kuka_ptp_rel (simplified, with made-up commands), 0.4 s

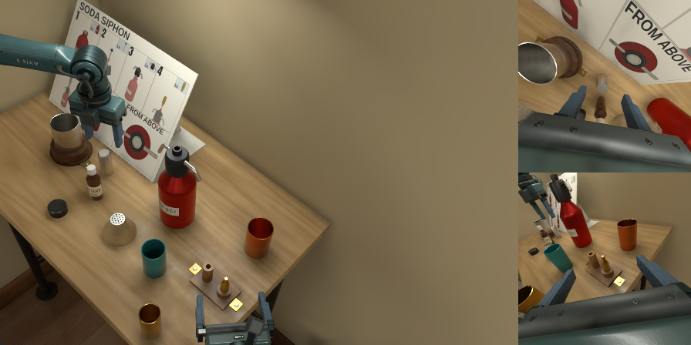R joints 28 38 -41 88 -72 41 -69, 523 -90 929, 36 87 -32, 92 -39 -1, 110. L joints 76 72 -84 100 -96 82 73, 437 391 963, 1 -1 -100, 70 -72 1, 63. Torso joints 460. Base. Camera 274 -410 1792, 41 51 -76, 86 -50 13

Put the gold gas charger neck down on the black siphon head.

R: PTP_REL {A1 0.54, A2 -1.60, A3 -0.70, A4 -1.50, A5 -0.62, A6 -0.37, A7 -0.36}
L: PTP_REL {A1 -1.79, A2 -0.31, A3 -0.65, A4 -0.73, A5 -0.96, A6 -2.24, A7 1.94}
